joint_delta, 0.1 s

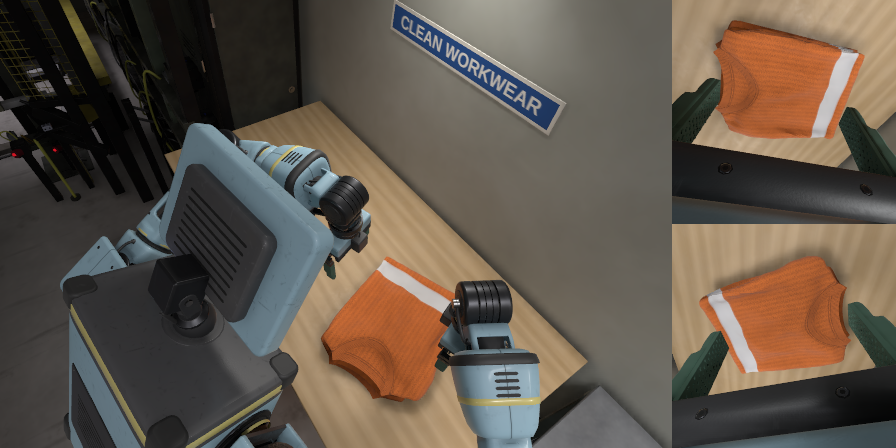R joints 142 58 -88 104 -75 103 -50, 477 -312 344, 14 2 -99, -98 -14 -14, 108. L joints 143 8 -87 87 109 -98 -1, 452 -22 353, 13 2 -99, 98 15 13, 108. Torso joints 416. Base. Camera 71 -370 1104, 44 45 -78, 74 -67 3

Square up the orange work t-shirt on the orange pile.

done
